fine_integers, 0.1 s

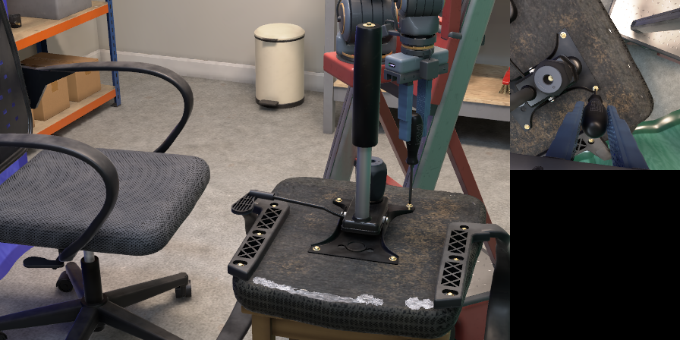R 254 477 805, 0 2 -100, -98 -20 -1, 33. Camera 1140 1846 1443, -34 -85 -41, -93 38 -2
25387,47700,80485,-24262,19712,130,3274

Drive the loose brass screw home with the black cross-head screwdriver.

25366,47610,80270,-18565,25178,185,2311
